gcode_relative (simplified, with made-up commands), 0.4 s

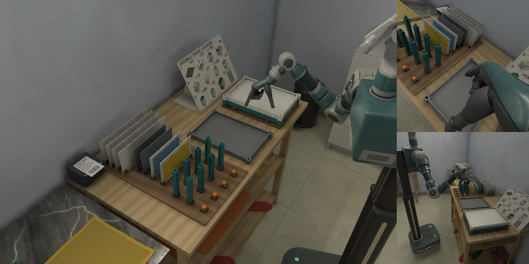R 433 -323 1042, -7 36 -93, 100 3 -7, 72, tips 15 -12 123, 16 105 124, 6 44 74, -10 40 67, -22 39 60. Base. Camera 373 1052 2010, 18 -74 -64, -97 -24 0

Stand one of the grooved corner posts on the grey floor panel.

G91 G1 X50.8 Y92.1 Z17.3 A3.3 B4.4 C1.3 S71.8
